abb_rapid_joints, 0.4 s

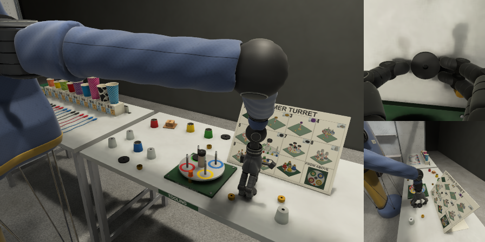R joints 88 73 -119 93 -59 -3 -74, 623 -670 8, 0 0 -100, -100 -7 0, 53, tips 0 -38 163, 15 37 164, -15 37 164. Torso joints 834. Base. Camera -248 -944 710, 75 53 -40, 57 -82 -2
MoveAbsJ [87.9,72.6,-119.3,92.7,-58.7,-2.5,-74.4], vmax, fine, tool0;
g_MoveTo 52.9;
Set_thumb [0.0,-38.4,162.8];
Set_index [15.2,36.9,164.2];
Set_middle [-15.2,37.1,164.1];
Set_torso [834.3];
Set_base [0.0,0.0,0.0];

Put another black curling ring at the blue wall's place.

MoveAbsJ [87.8,72.6,-119.3,92.8,-58.6,-2.6,-74.3], vmax, fine, tool0;
g_MoveTo 48.0;
Set_thumb [0.0,-35.5,160.4];
Set_index [15.2,35.1,163.8];
Set_middle [-15.2,35.3,163.7];
